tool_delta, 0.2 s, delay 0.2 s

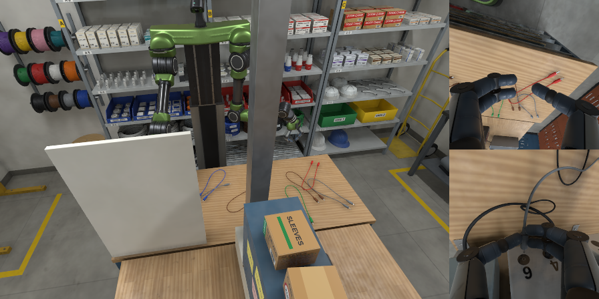R -415 1001 746, 27 96 -5, 93 -24 26, 4, tips 0 -11 127, 12 10 130, -12 11 131. L 409 961 1263, 6 97 -22, 96 0 29, 21, tips 0 20 129, 12 -19 131, -12 -19 131. Base. Camera 1113, -2 63 78, 100 3 0

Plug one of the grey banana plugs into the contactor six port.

R479498501500500499496t500509495i500492496m500491495 L500500500500500500499t500500500i500500500m500499500 B500500500
